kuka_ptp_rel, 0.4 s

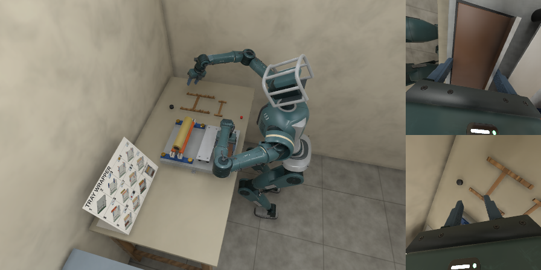R joints 111 34 -98 71 -89 79 83, 635 -219 219, 42 0 -91, -64 -70 -30, 48. L joints 104 44 -103 131 -85 82 -4, 323 136 62, 0 1 -100, 100 0 1, 90. Torso joints 286. Base. Camera 155 1038 1334, 20 -59 -78, -96 -27 -5

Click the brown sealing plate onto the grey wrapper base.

R: PTP_REL {A1 -0.12, A2 -0.32, A3 0.00, A4 -0.59, A5 0.08, A6 0.03, A7 -0.28}
L: PTP_REL {A1 -2.12, A2 -0.24, A3 -1.55, A4 -0.22, A5 -3.00, A6 -1.35, A7 0.29}
L: GRIP(80.4)
